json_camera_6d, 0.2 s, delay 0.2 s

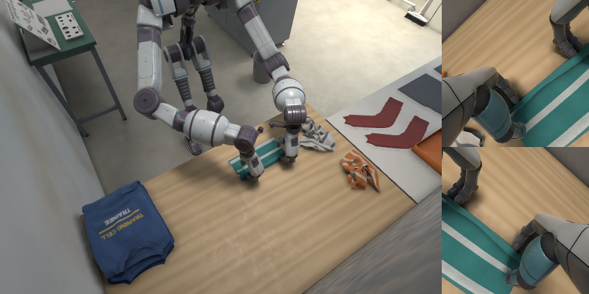R 126 105 1291, -25 24 94, 56 83 -6, 45, tips 21 25 153, 30 91 154, 6 91 154. L 301 21 1345, -15 19 97, -35 -93 13, 45, tips 22 -25 153, 30 -91 155, 6 -90 155. Base. Camera 1971, 0 -56 -83
{"right": {"position": [0.126, 0.105, 1.291], "rotation": [0.790, -0.509, 0.340, 0.560, 0.826, -0.064], "gripper": 0.045, "thumb": [0.021, 0.025, 0.153], "index": [0.030, 0.091, 0.154], "middle": [0.006, 0.091, 0.154]}, "left": {"position": [0.301, 0.021, 1.345], "rotation": [-0.926, 0.317, -0.205, -0.346, -0.929, 0.130], "gripper": 0.045, "thumb": [0.022, -0.025, 0.153], "index": [0.030, -0.091, 0.155], "middle": [0.006, -0.090, 0.155]}, "base": [0.000, 0.000, 0.000]}

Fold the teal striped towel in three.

{"right": {"position": [0.131, 0.111, 1.286], "rotation": [0.790, -0.510, 0.340, 0.581, 0.799, -0.152], "gripper": 0.045, "thumb": [0.021, 0.025, 0.153], "index": [0.030, 0.091, 0.155], "middle": [0.006, 0.091, 0.155]}, "left": {"position": [0.306, 0.028, 1.340], "rotation": [-0.926, 0.317, -0.205, -0.360, -0.904, 0.231], "gripper": 0.045, "thumb": [0.022, -0.024, 0.153], "index": [0.030, -0.091, 0.154], "middle": [0.006, -0.090, 0.155]}, "base": [0.000, 0.000, 0.000]}
